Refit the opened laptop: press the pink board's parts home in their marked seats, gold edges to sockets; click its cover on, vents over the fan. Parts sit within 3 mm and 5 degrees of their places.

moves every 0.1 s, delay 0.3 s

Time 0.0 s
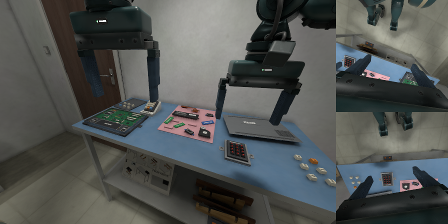C526 R546536313500600500403500524110e599494260 L480519306501600500403501523110e412486282 E514526

hold
R500498500 L500497500
R500491500e500491500 L500491500e500491500
R500482500e500482500 L500483500e500482500
R500476500e500477500 L500476500e500477500
R500473500e499477500 L500473500e501477500
R500475500e499477500 L500475500e501477500
R500478500e500478500 L500478500e500478500
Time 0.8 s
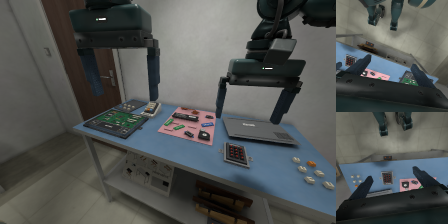C526 R546536313500600500403500524110e599495260 L480518306501600500403501523110e412487282 E514526

R500480500e500479500 L500480500e500479500
R500482500e501480500 L500482500e499480500
R500489500e502484500 L500489500e498484500
hold
hold
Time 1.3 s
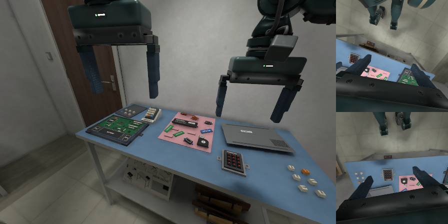C526 R546535313500600500403500524110e598495260 L480517306501600500403501523110e413487282 E514526

hold
hold
hold
B501501501
B505504506
B511509513
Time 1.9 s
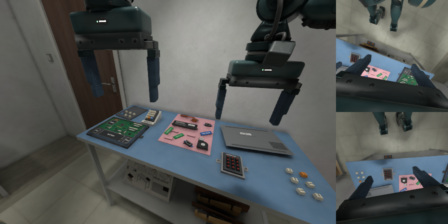C526 R546536313500600500403500524110e599494260 L480519306501600500403501523110e412486282 E514526

B518514519
B523519525
B528524531
B532528537
B536531541
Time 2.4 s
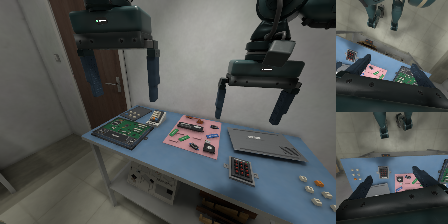C526 R546536313500600500403500524110e600494258 L480519306501600500403501523110e413486281 E514526

B539533545
B541536548
B544539551
B545540552
B546540552
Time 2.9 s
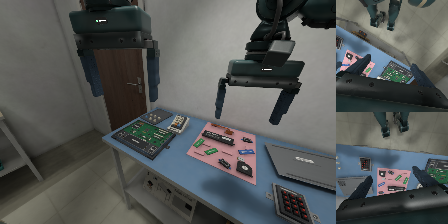C526 R546536313500600500403500524110e600494256 L480519306501600500403501523110e414486281 E514526

B546540553
B545539552
B543538550
B541536547
B538533544
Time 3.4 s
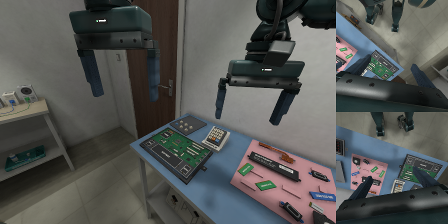C526 R546536313500600499403500524110e601494255 L480519306501600500403501523110e415486280 E514526

B534530539
B530526535
B526522529
B521517524
B515513517
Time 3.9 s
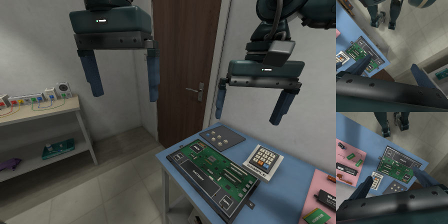C526 R546536313500600499403500524110e600494257 L480519306501600500403501523110e414486281 E514526

B510508511
hold
hold
hold
hold
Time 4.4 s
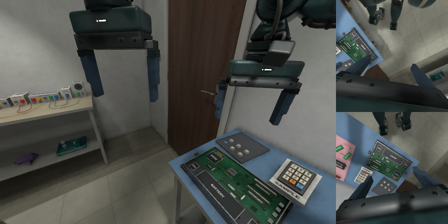C526 R546536313500600499403500524110e599494260 L480519306501600500403501523110e413486281 E514526

hold
hold
hold
E498500
E483503
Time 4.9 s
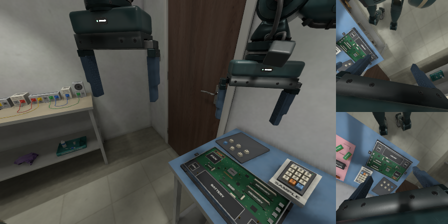C526 R546536313500600500403500524110e599494260 L480519306501600500403501523110e412486282 E514526

E455508
E421514
E390519
E370523
E365524
E374522
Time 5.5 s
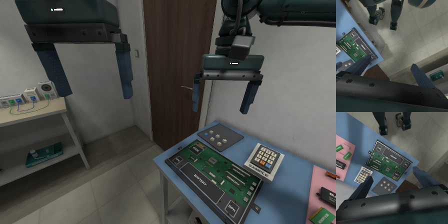C528 R527535321500600500400500503110e590494280 L465518300501600500400501503110e403485262 E502528

E398518
E433512
hold
hold
hold
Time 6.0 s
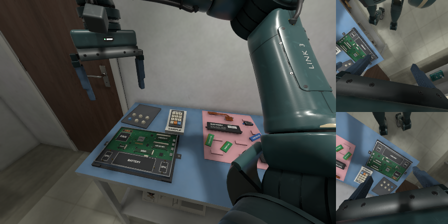C534 R465533318500600499418500442110e540491324 L428515264501600500419501442110e402483196 E465535

hold
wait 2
R510508506500506500460
R521517513500513500500
R533523522500523500500
R542524527500531500500e546511508
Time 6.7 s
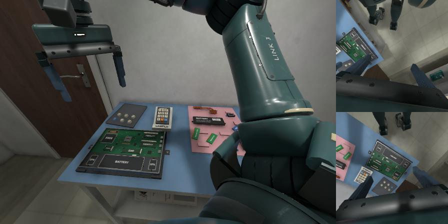C535 R458532315500600500423500436110e532491327 L425515258501600500424501435110e405483189 E460536

R547524530500534500500e551513505
R549523531500534500500e551518504
R550523532500534500500e550523502
R550522532500534500500e548526499
R550522532500533499500e545529498
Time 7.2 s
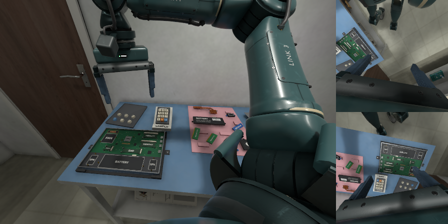C535 R476544327500600500403500475105e552496331 L425515258501600500424501435110e405483189 E460536

R551523532500533499500e542538499
R550523532500532500500
R550524533500533500500
R549524533500533499500
R549525533500532499500
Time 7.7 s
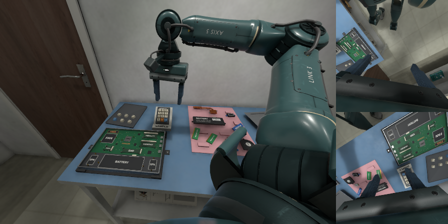C535 R503556345499600500407500537070e577512331 L425515258501600500424501435110e405483189 E460536

R549527532501532499500
R549528532501533499500
R548530532500533499500
R546534531500532499500
R543539528500531499500
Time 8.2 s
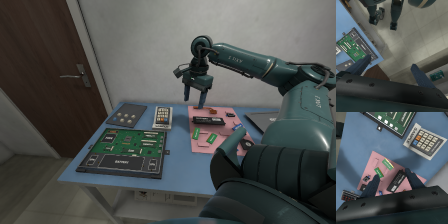C535 R530569362499600500444500583070e594534326 L425515258501600500424501435110e405483189 E460536

R537543525501528500500
R527543518501519500500e507505493
R516539511501509499500
R507530506501503499500
R502521503
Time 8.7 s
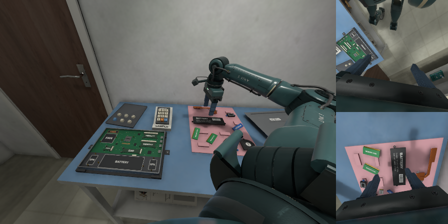C535 R553589377500600500499500600070e601546319 L425515258501600500424501435110e405483189 E460536

R500511501500500500500
hold
R499500500
hold
hold
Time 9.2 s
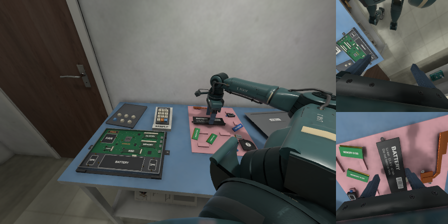C535 R558604380500600500508500600070e601546318 L425515258501600500424501435110e404483189 E460536

R500501504502500500500
R500503507503501501500
R500507505
R501511502
R500509500
R500505499
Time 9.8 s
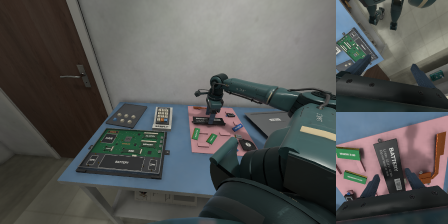C535 R558605382500600503509497600070e601546318 L425515258501600500424501435110e405483189 E460536

R500502500
hold
hold
hold
R500500500500500500476
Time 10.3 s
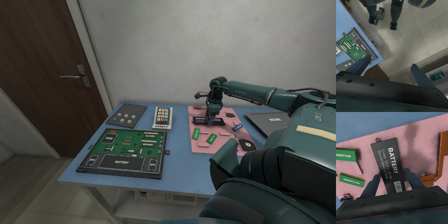C535 R558608382499600503509497600070e601546319 L425515258501600500424501435110e405483189 E460536

hold
hold
hold
hold
hold
R499495499
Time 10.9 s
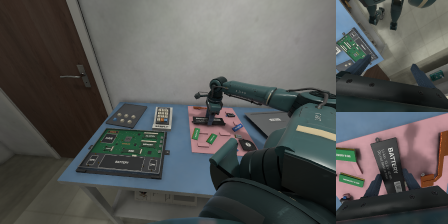C535 R558609382499600503509497600057e601546319 L425515258501600500424501435110e405483189 E460536

R497487497
R490481490
R479479479
R469482469
R462486462
R457491459499500500500
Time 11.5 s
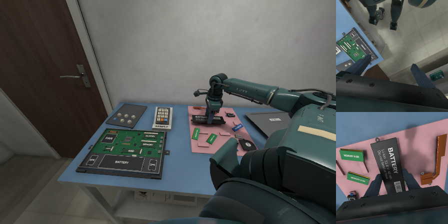C535 R555603379499600503509497600057e602547318 L425515258501600500424501435110e404483189 E460536

R455493459
R454495460
R453496461499499500500
R452496462
R451497463499500501500
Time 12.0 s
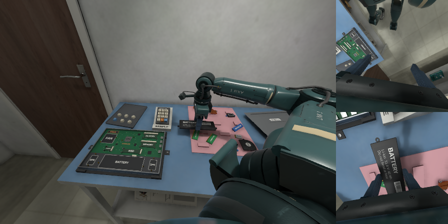C535 R533597359500600502509498600057e600545320 L425515258501600500424501435110e405483189 E460536

R449498464
R448498467499500501500
R447499469e445475526
R446500471
R444500474
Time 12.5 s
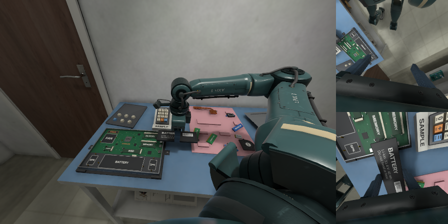C535 R507596339500600501508499600057e585535333 L425515258500600500424501435110e404483189 E460536

R443501475
R442503478
R441505482
R445508486e439498497
R454510490
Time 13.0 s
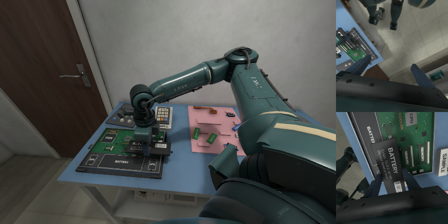C535 R479596324500600501508499600057e553524344 L425515258500600500424501435110e405482189 E460536

R467512494
R482515498
R492512500500500500500
R497506501
hold
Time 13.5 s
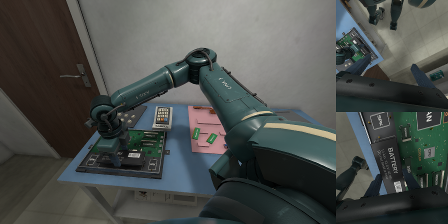C535 R455601317499600501508499600057e525524343 L425515258500600500424501435110e405482189 E460536

hold
hold
R501502500499500500500
R501504501
R500505501499500500500
R500504500
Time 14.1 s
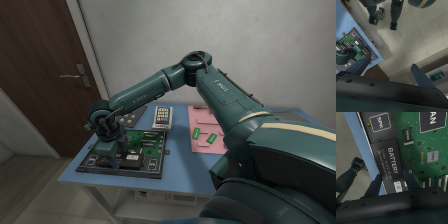C535 R454604317500600501508499600057e522526343 L425515258501600500424501435110e405482189 E460536

R500503500
R500502500
R500502500
R500502499
hold
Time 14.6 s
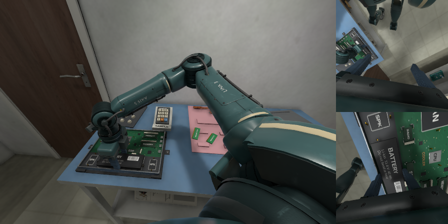C535 R454607318499600499508501600057e523528343 L425515258501600500424501435110e405482189 E460536

hold
R500499500
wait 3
R500500500500500500510
R500500500500500500505
hold
hold
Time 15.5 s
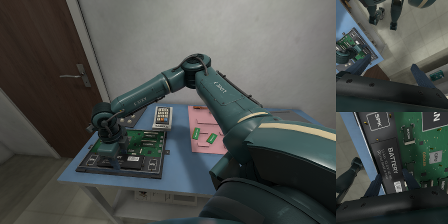C535 R454607318500600499508501600057e522528343 L425515258501600500424501435110e405482189 E460536

hold
R500498500
R501496504
R502496515
R502498522
R502500521
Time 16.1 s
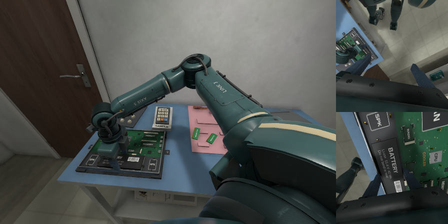C535 R454607318500600499508501600062e522528343 L425515258501600500424501435110e405482189 E460536

R501501513
R501501506501500500500
hold
R500500500
hold
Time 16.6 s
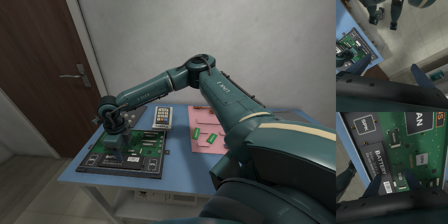C535 R455606326500600499508501600062e526528344 L425515258501600500424501435110e405482189 E460536

hold
R499502500
R499505500
R500506500
R500506500
R500508500
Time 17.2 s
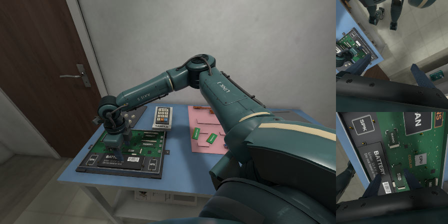C535 R455606326500600500508500600062e526528344 L425515258501600500424501435110e405482189 E460536

R500510500
R500512500
R500514500
R501516500
R499501501500500500500
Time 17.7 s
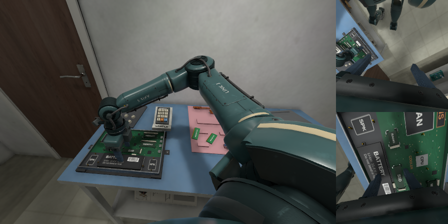C535 R455608327499600499508501600062e525530344 L425515258500600500424501435110e404483189 E460536

R500501500501500499500
hold
hold
hold
hold
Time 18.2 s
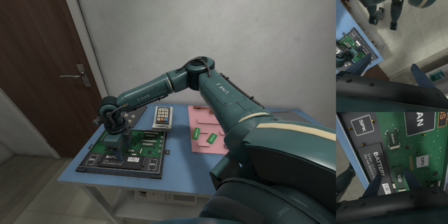C535 R455608326500600497508503600062e526530344 L425515258501600500424501435110e405482189 E460536

R507489504501498500504
R516477509501495500500
R532475519501488500500
R548481526501481500500
R557488529500477500500
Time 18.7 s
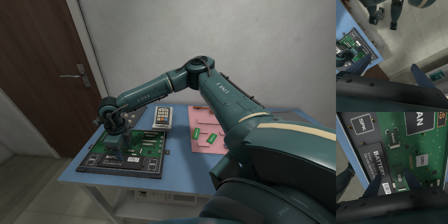C535 R456606327500600499507501600066e527529344 L425515258501600500424501435110e405482189 E460536

R560492527500476500500e565503494
R562495524500477499500e565505488
R563496520500477499500
R564498516500477499500
R565498513501478500500
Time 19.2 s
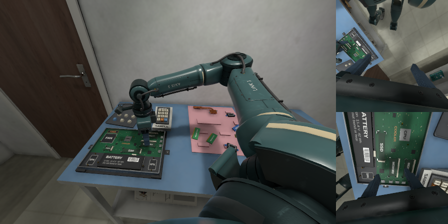C535 R480597340499600500474500597066e555528344 L425515258501600500424501435110e405482189 E460536

R566499510501479500500
R566500507500479499500
R566501503500479499500
R567502499500479499500
R567502496501479499500e534533446
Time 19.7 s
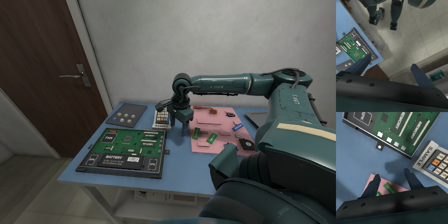C535 R515595348499600501438499578066e589537330 L425515258501600500424501435110e405482189 E460536

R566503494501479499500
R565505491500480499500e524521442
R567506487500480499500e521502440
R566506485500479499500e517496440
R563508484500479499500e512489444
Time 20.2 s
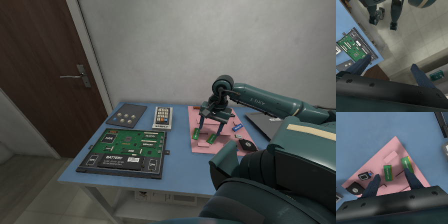C535 R550596348498600501412498548066e611555302 L425515258501600500424501435110e404483189 E460535

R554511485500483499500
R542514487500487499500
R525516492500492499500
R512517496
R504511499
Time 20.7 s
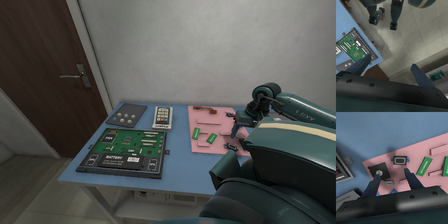C535 R583600340498600500401498515066e618553273 L425515258501600500424501435110e405482189 E460536

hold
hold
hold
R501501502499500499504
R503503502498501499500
